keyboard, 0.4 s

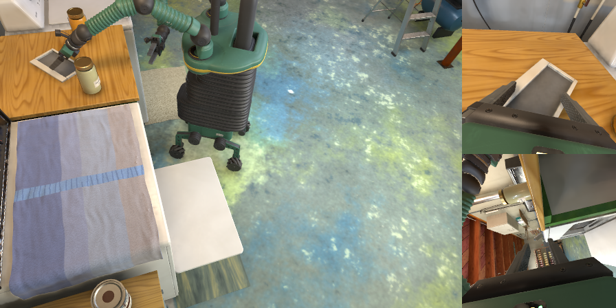R -334 1154 1448, -15 0 -99, 0 100 0, 44. L -781 1118 1335, -72 70 5, 8 0 100, 110. Base. Camera 2112, 8 81 58, 100 -10 0

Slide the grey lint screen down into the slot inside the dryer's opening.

L> d2 f6 w2 j1
